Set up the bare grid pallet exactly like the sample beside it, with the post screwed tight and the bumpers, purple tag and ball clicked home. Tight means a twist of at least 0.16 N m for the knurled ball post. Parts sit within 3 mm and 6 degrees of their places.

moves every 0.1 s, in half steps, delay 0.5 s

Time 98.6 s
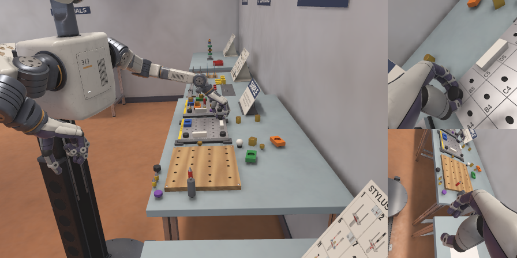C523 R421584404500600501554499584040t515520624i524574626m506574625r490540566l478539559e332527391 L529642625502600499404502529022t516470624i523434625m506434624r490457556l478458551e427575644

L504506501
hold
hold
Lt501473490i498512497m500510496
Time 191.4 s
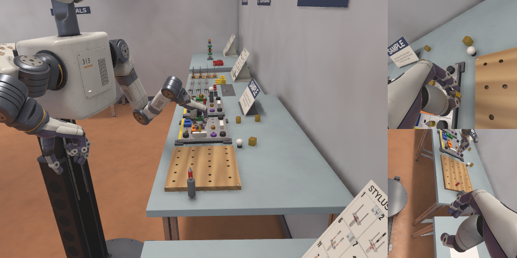C523 R422584405500600501554500584040t515520624i524574626m506574625r490540566l478539559e332526391 L502624554502600504414504449008t515465624i524443626m506443624r490457556l478458551e433621594

L508528566502468498500e471514463
L503550540502480498500
L501558516502492498500
L501550504
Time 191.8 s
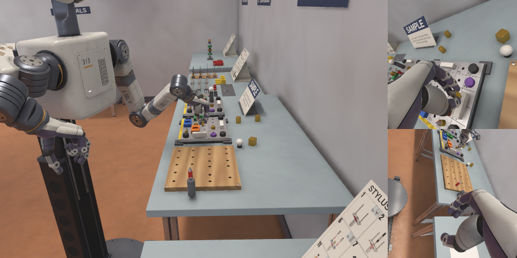C523 R422584405500600501554500584040t515520624i524574626m506574625r490540566l478539559e332526391 L505625570503600504432505427008t515465624i524443626m505443624r490457556l478458551e428623589

L500530500
L500514498500500500500
Li499508497m501503499
hold
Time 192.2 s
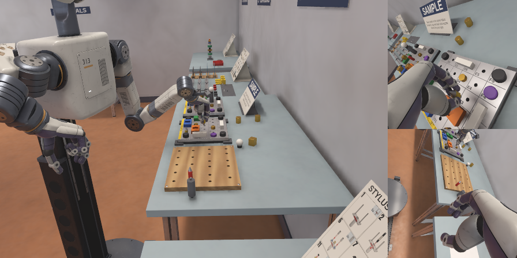C523 R422584405500600501554500584040t515520624i524574626m506574625r490540566l478539559e332526391 L506632581503600505447505415008t515465624i524443626m505443624r490457556l478458551e422625584

hold
L502502500
L502504498
L502508498
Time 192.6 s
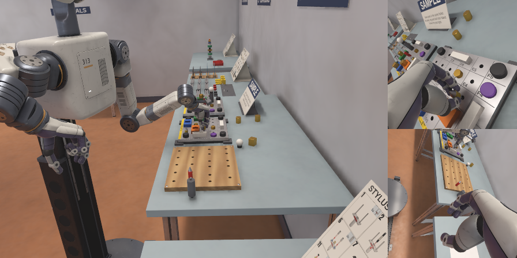C523 R422584405500600500554500584040t515520624i524574626m506574625r490540566l478539559e332526391 L506637581503600505448506415008t515465624i524443626m506442624r490457556l478458551e419625583

L500510498
L500512500
L500512500
L500512500
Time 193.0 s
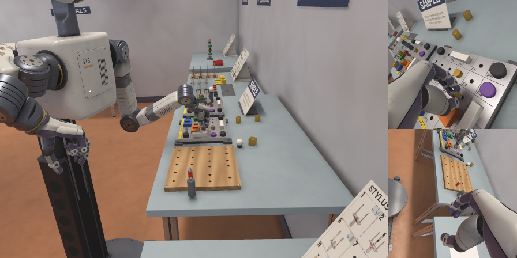C523 R422584405500600500554500584040t515520624i524574626m506574625r490540566l478539559e332526391 L506638581503600505448506415008t515465624i524443626m507442625r490457556l478458551e419625583

L500512500
L500510500t503489496m499503499
L500506498
hold
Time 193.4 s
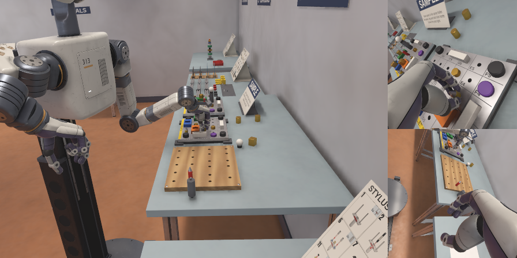C523 R422584405500600500554500584040t515520624i524574626m506574625r490540566l478539559e332526391 L506640581503600505448506415008t515465624i524443626m507442625r490457556l478458551e418626583

hold
hold
Lt502494498i499505498m500502499
L502500500t500499500i500501500m500501500
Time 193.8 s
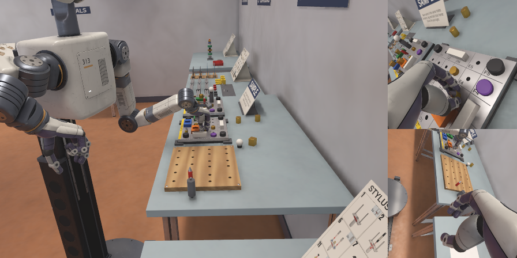C523 R422584405500600500554500584040t515520624i524574626m506574625r490540566l478539559e332526391 L506642581503600505448506415008t515465624i524443626m506442625r490457556l478458551e418626583

Lt500502500i500498500m500498500
Lt500504500i500496500m500496500
L500500500t500506500i500492500m500493500r500501502l500501501
Li499493499m500494500r500502504l500501504
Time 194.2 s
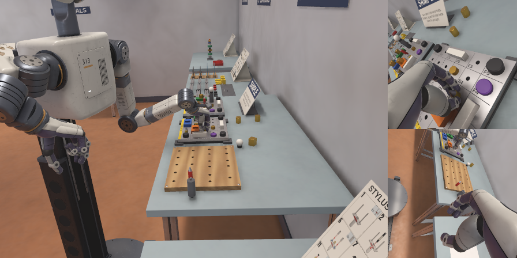C523 R422584405500600500554500584040t515520624i524574626m506574625r490540566l478539559e332526391 L506642581503600505448506415008t515465624i525443626m506442625r490457556l478458551e417626583

Lt500502500m500497500r500503505l500501503
L500490500i499499500r500501506l501501505
L500472500
L503450504m501500500r500500504l500500503
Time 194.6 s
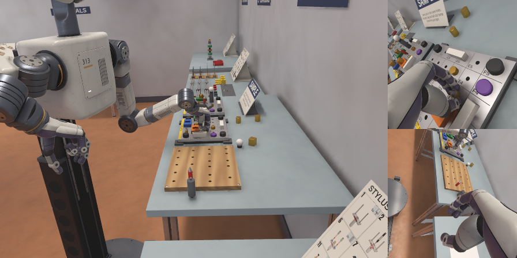C523 R422584405500600500554500584040t515520624i524574626m506574625r490540566l478539559e332526391 L506642581503600505447506415014t515468624i525440626m506439625r490457556l478458551e418626583

L510432508500502500500i500501500l500500502e541494511
L529434523500508500500t501510500i500491500m500490500r500500502e553490523
L553456547500518502500r500500501e556484537
L573478566499524504500l501501501e551480544
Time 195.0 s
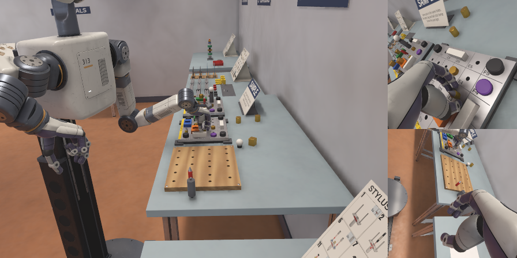C523 R422584405500600500554500584040t515520624i524574626m506574625r490540566l478539559e332526391 L506640581503600505447506415022t514471624i524434625m506435625r490460562l478460556e419626583

L580488571498524502500e547476546
L580494573498524500500i500499500
L580498571498526500500
L580502571498526500500
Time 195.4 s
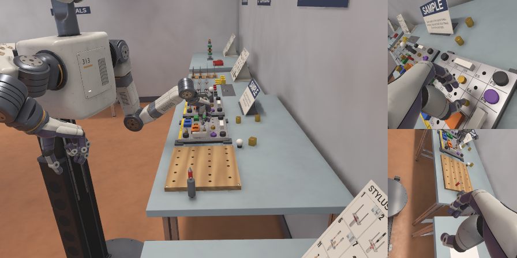C523 R422585405500600501554500584040t515520624i524574626m506574625r490540566l478539559e332526391 L510628584504600505444506417032t515476624i524429625m506429625r490460566l478460559e428624587

L582504570498526500500
L582510572498524500500
L580514571498524500500
L575520565498524500500
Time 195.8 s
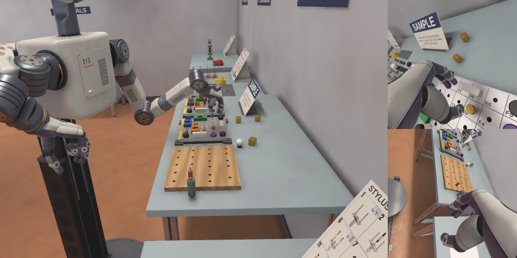C523 R422584405500600500554500584040t515520624i524574626m506574625r490540566l478539559e332526391 L525626599502600503431503428042t515481624i524425625m506425625r490460566l479461559e437619596

L563524555500520500500
L544528539500514498500
L522532520
L507528507
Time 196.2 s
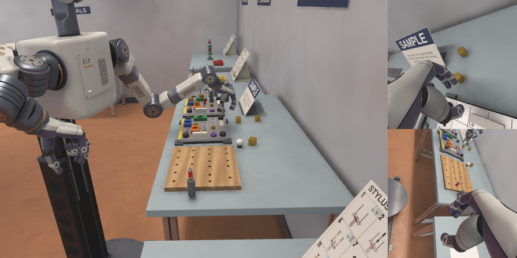C523 R422584405500600501554500584040t515520624i524574626m506574625r490540566l478539559e332526391 L542627613501600501419501441042t515481624i524425625m506425625r490460566l479461559e447612604

hold
hold
hold
L500526498500500502500
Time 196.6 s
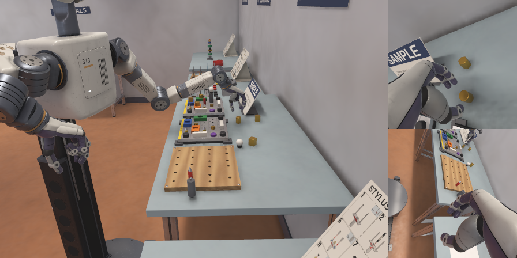C523 R422584405500600500554500584040t515520624i524574626m506574625r490540566l478539559e332526391 L553632623500600500412500452042t515481624i524425625m506425625r490460566l479461559e452607607

L498550498502500502500t500496500i500504500m500504500
L498558498t500493500m500503500r500500499
L500544500t500497500m500503500r499500500
L500524500500500500500t500491499i500505499m500504499r500500499l500500499
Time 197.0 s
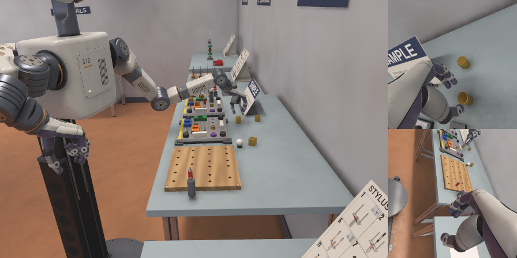C523 R422584405500600500554500584040t515520624i524574626m506574625r490540566l478539559e332526391 L553635624501600500412501452042t515481624i524425625m506425625r490460566l479461559e451608607

L500510500t500501500i500501500m500499500r500500501l500499500
Li500499500m500500501
Lt499498501i500504501m500504501l500500501
Lt500491500i500510500m500511500
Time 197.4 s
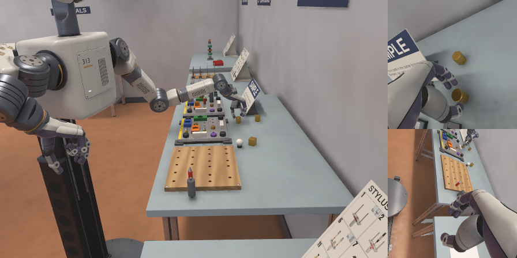C523 R422584405500600500554500584040t515520624i524574626m506574625r490540566l478539559e332526391 L553643624500600501412500452034t515477624i524428625m506428625r490460566l479461559e450610605

Lt500497500i500502500m500502500r500500499
Lt501487497i499506498m500506498r500500498l500500498
Lt502476492i498511496m500510495r500500497l501500497
Lt503471488i498515495m500514494r500500497
